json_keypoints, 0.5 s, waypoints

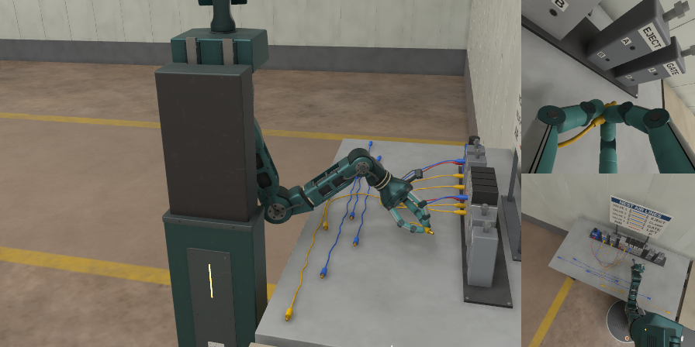R 130 -509 91, -43 -73 -53, -88 22 42, 5, tips 0 -14 152, 3 2 147, -14 8 152. Base. Camera -1319 -496 874, 87 27 -40, 28 -96 -4
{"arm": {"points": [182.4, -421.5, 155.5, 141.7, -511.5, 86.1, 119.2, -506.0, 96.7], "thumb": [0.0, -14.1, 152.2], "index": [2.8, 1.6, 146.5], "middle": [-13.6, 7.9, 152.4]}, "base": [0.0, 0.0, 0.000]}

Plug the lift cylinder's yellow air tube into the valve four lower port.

{"arm": {"points": [212.9, -424.3, 153.1, 204.1, -523.9, 86.0, 186.1, -526.0, 94.4], "thumb": [0.0, -4.1, 147.2], "index": [1.9, 0.7, 145.5], "middle": [-0.1, -2.1, 143.9]}}
